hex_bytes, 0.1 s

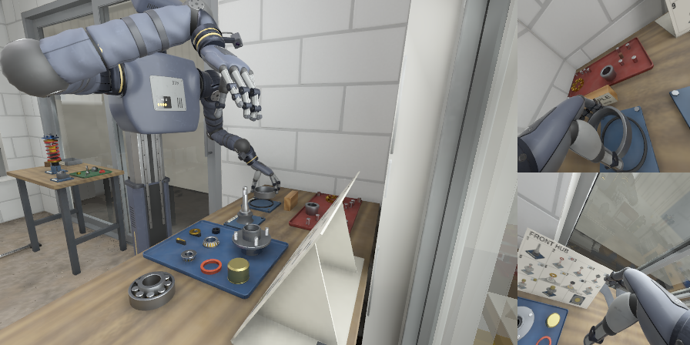R -48 7 542, 0 100 0, 74 0 -67, 96, tips 15 -12 123, 21 106 124, 4 106 125, -13 107 122, -28 104 102. L 31 352 1079, 1 100 0, -99 0 12, 95, tips 16 7 124, 22 -103 125, 3 -102 125, -13 -97 122, -27 -96 107. Base. Camera 426, 0 24 97, 100 -2 0

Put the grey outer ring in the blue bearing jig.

8008008008008008000008008008008008008008008008008008008008008008007FC82E81D8147F28EE2AC800800800800800800800800800800800800800800800800800800
